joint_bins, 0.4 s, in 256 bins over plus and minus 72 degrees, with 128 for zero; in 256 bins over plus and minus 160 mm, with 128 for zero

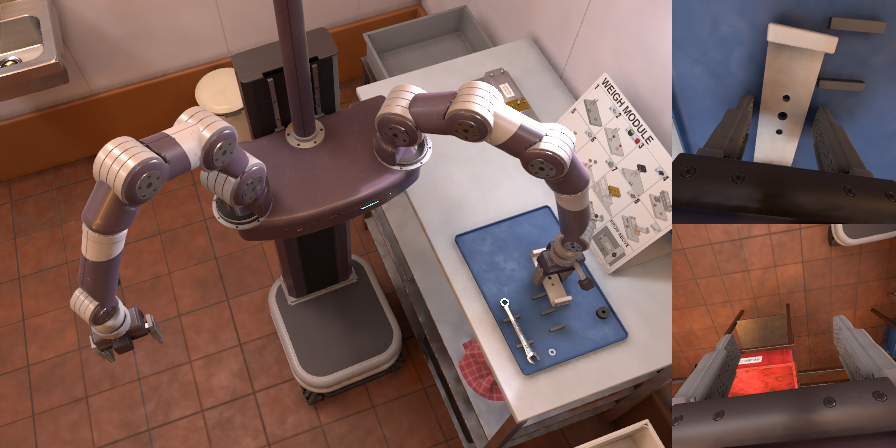R joints 60 13 39 95 0 33 -60, 239 -498 243, 0 0 -100, 0 100 0, 94. L joints 44 61 33 66 1 21 127, 364 477 17, -1 -1 -100, -15 -99 1, 60. Torso joints 888. Base. Camera 824 -224 1496, -48 15 -87, 37 93 -4

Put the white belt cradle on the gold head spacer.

128 128 128 128 128 128 128 255 128 128 128 128 128 128 128 55 128 128 128 128
